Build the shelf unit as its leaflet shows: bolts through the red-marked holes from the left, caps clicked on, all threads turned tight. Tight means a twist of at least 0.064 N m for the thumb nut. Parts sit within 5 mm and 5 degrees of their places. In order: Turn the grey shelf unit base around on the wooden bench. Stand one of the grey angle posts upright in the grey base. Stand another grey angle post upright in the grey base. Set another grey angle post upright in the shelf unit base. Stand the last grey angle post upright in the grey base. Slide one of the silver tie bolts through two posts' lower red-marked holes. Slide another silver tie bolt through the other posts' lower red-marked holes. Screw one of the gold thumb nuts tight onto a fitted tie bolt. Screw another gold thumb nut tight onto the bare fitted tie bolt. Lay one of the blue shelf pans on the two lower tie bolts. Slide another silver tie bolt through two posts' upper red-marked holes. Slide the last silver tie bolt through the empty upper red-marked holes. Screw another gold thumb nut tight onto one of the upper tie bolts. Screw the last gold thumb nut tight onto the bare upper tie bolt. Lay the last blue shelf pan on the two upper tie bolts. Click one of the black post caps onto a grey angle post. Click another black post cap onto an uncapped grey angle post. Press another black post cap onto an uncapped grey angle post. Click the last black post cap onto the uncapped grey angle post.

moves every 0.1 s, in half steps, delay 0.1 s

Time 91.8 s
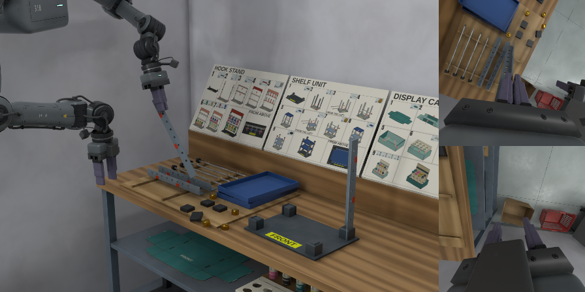C517 R411657682503600499453500412048e352585617 L454613739525595481453494412007e405529818

L573504477486440497500
L575504478485440499500
L575504478483440498500
L575502478481440497500
L573502477480442499500
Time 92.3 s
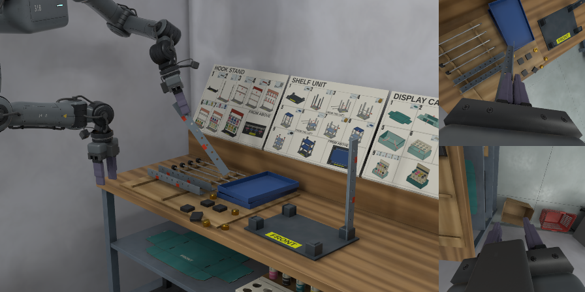C517 R412657682503600498453500412048e352585617 L476615732537592486515479403007e412547805

L573502477480442499500
L570500478480442499500
L566500478479442500500
L565498480478442500500
L563498479479444498500
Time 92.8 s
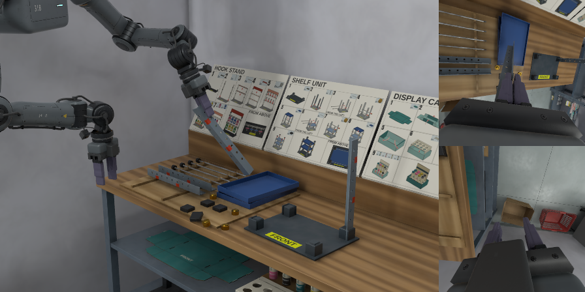C517 R411657682503600498453500412048e352585617 L496615726543590491563463432007e419558791

L560498480478444500500
L559496479476442499500e514530444
L555494482476444499500e512528443
L551494481477444501500e515522442
L551492481477444501500
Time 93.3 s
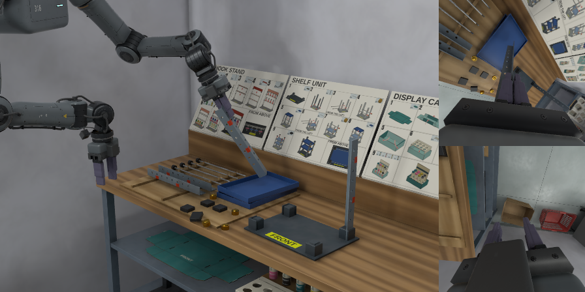C517 R411657682503600498453500412048e352585617 L511615721547588496586453479007e423564778

L549492481477442501500
L545492483478442500500
L542490484478444500500
L540488485477444501500
L538488484477444501500
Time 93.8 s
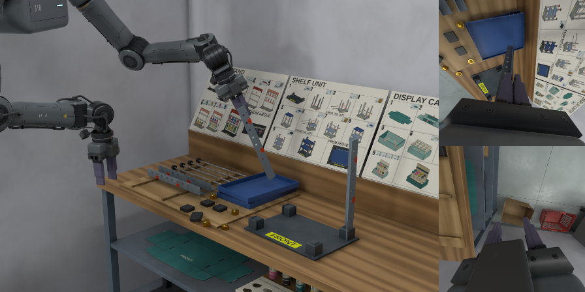C517 R411657682503600498453500412048e352585617 L524613716546589502582457538007e428567762

L533488484479442500500
L530486486479442500500
L528486485479442500500
L524486488480442503500
L523484487481442501500
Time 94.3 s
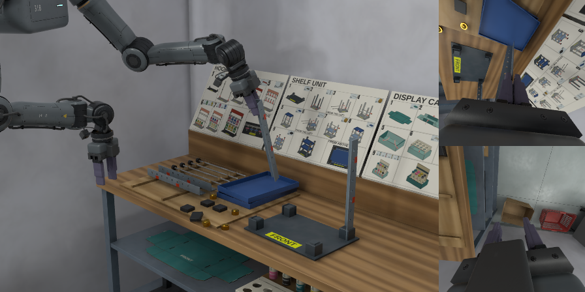C517 R411657682503600498453500412048e352585617 L533610712542591508548471583007e433566749

L520484488483442502500
L515484488485442503500
L513482489486442501500
L509482491487440500500
L506484492488440501500
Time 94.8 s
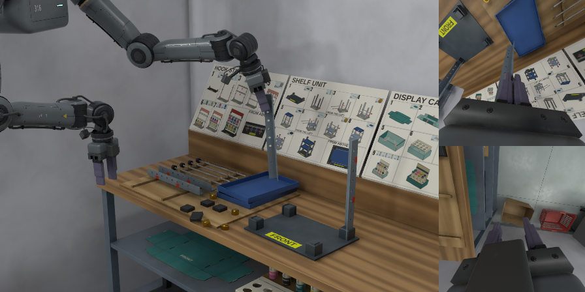C517 R412657682503600498453500412048e352585617 L538605709532594514489489599007e440560738

L505484491488440501500
L503488495489444499500
L499492497493448496500
L498496499496460495500
L499498497497474496500
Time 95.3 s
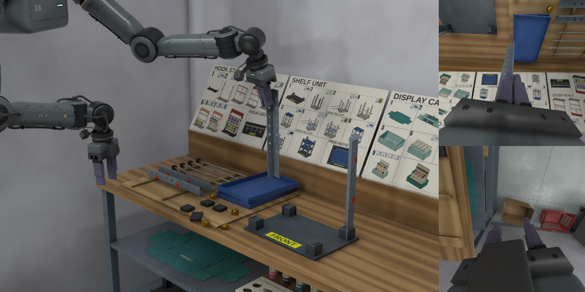C517 R411657682503600499453500412048e352585617 L539602707524595520439498579007e443556733

L500500500498486499500
hold
hold
hold
B503498499
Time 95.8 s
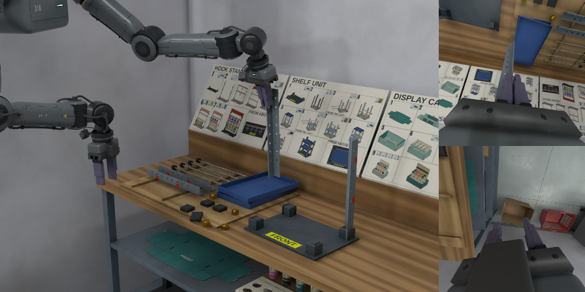C517 R411657682503600499453500412048e352585617 L539602707522595521432500574007e444555732

B511490497
B522479495
B530471493
B531469492
B526474493
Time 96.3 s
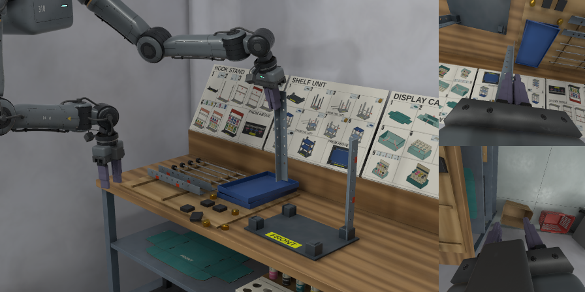C517 R418657672503600498452500412048e358585608 L546602695523595521434500575007e451555721

B516484496
hold
hold
hold
hold
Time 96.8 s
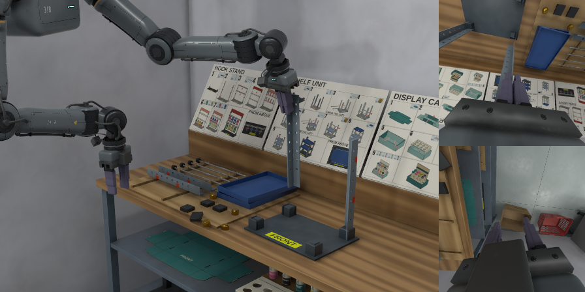C517 R424657663503600499451500413048e362585599 L552602684523595521434500576007e458555711

hold
hold
L499516497495500504500
L496532495493502510500
L495536497
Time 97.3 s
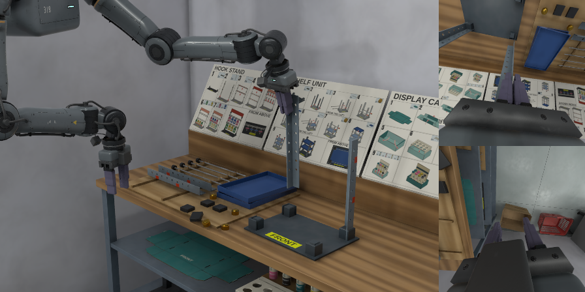C517 R424657662503600498451500413048e362585599 L552603684522596519435500576007e458555711

L499528497
L500518500
hold
hold
hold
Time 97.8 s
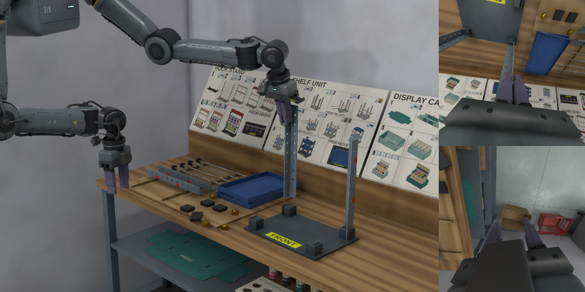C517 R424657662503600498451500413048e362585599 L551610683519597517435499576007e458555709

L500508500499500502500
L498516499
L499518497
L500518500
L502516501
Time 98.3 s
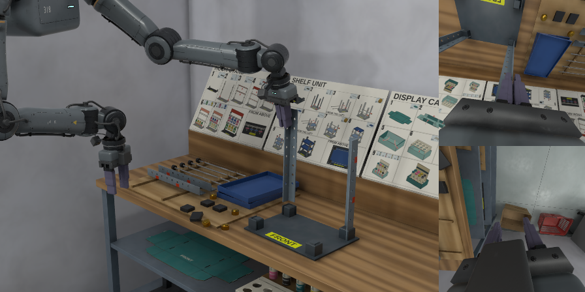C517 R424657662503600498451500413048e362585599 L551613683518597517435499576007e458554708

L500516500
L500516500
L500514500
hold
L500502500
